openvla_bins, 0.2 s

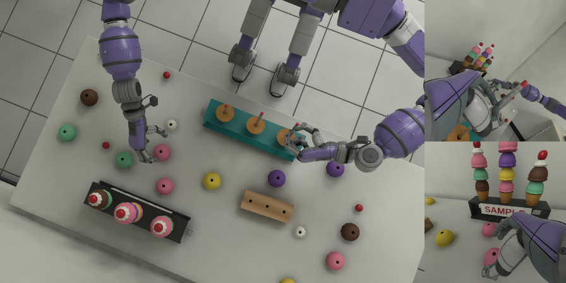R -167 17 1451, 53 32 78, -37 92 -12, 66, tips 15 6 124, 24 87 126, 7 87 126, -10 40 66. L 215 -35 1279, -61 -72 34, 78 -62 7, 0, tips 18 -35 107, 20 -52 108, 7 -45 64, -10 -43 57. Base. Camera 2256, 0 -13 -99

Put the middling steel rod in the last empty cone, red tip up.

128 128 128 128 128 128 175 128 128 128 128 128 128 128 128 128 128 128 128 128 128 130 128 128 128 1 128 128 128 128 128 128 128 128 128 128 128 128 128 128 128
